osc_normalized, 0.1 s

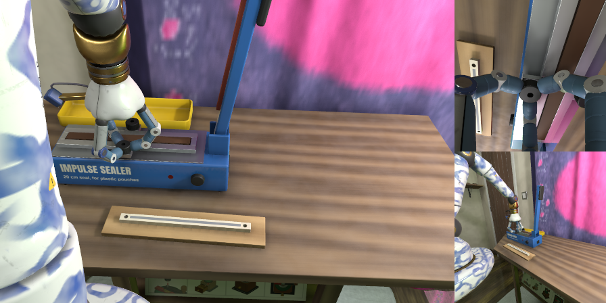R 445 96 83, 1 0 -100, 98 -20 1, 19, tips 0 -18 131, 15 9 131, -16 9 131. Base. Camera -34 -162 527, 75 12 -65, 18 -98 3

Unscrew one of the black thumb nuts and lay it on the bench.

[0.000, 0.000, 0.000, -0.002, -0.006, 0.345, 0.94, 0.000, 0.000, 0.000, 0.000, 0.000, 0.000, 0.000, 0.000, 0.000, 0.000, 0.000, 0.000]
